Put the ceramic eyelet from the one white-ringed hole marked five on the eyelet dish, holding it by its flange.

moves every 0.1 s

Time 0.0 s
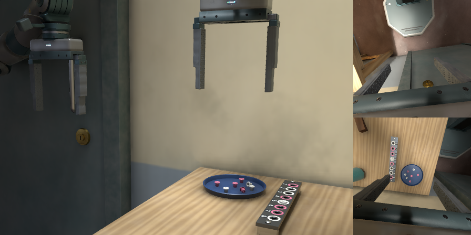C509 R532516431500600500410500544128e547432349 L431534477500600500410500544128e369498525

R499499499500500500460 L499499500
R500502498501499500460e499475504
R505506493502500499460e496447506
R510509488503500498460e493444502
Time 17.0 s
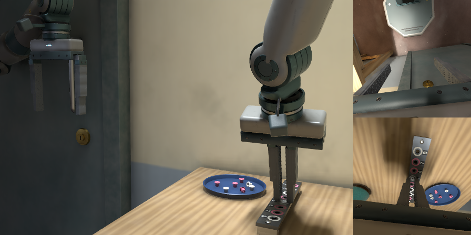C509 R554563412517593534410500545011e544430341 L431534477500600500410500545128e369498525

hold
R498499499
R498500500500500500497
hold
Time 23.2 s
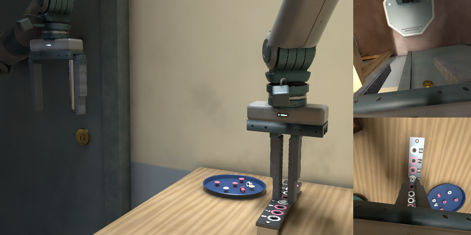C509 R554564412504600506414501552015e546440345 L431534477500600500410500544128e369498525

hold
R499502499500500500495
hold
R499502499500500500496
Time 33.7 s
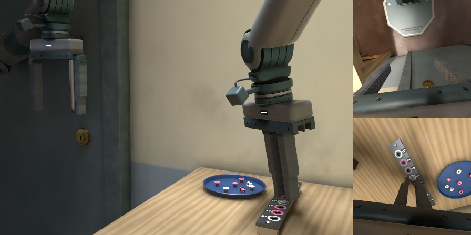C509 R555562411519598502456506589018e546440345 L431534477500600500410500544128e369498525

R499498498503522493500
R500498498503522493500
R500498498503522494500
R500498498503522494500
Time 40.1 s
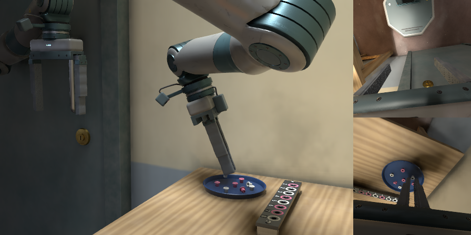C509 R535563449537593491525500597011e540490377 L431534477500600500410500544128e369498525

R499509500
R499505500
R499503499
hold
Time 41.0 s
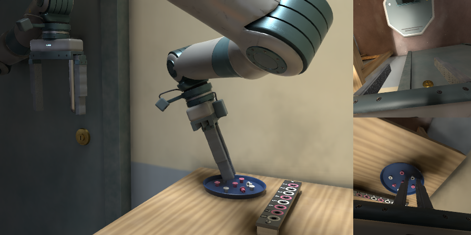C509 R534566449537593491525500597018e540491377 L431534477500600500410500545128e369498525

hold
hold
R499494499
R499488498
R498476495
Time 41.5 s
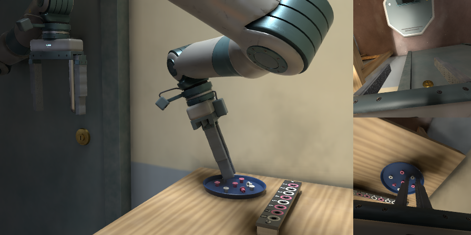C509 R534565449537593491525500597018e540491376 L431534477500600500410500544128e369498525

R497465491
R495454486
R495447483500500500540
R495448483500500500540e512471491
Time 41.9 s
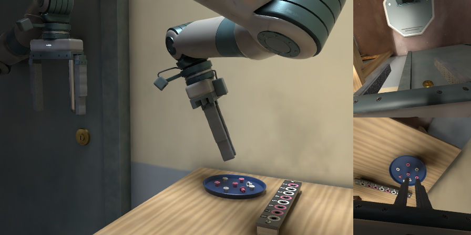C509 R534554446537593491525500597018e543484373 L431534477500600500410500544128e369498525

R496453485500500500540
R496465488499500500540
R497475492499501500540
R498486495499501500533
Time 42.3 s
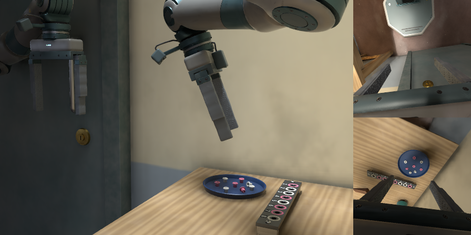C509 R533539441537593491525500597106e546477371 L431534477500600500410500544128e369498525

hold
R498497498500500500500
hold
hold
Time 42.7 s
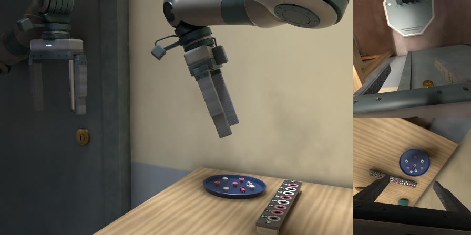C509 R533537440537593491525500597128e546476371 L431534477500600500410500544128e369498525

hold
hold
R499499500
hold
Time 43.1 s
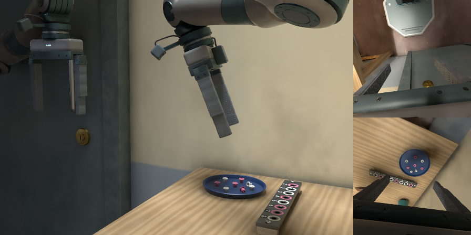C509 R533537440537593491525500597128e546476371 L431534477500600500410500545128e369498525

hold
hold
hold
hold
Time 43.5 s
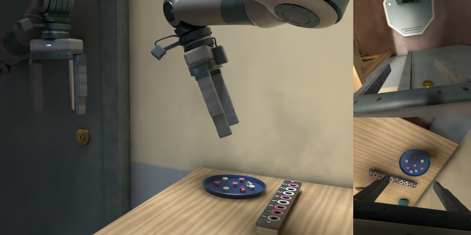C509 R533537440537593491525500597128e546476371 L431534477500600500410500544128e369498525

done
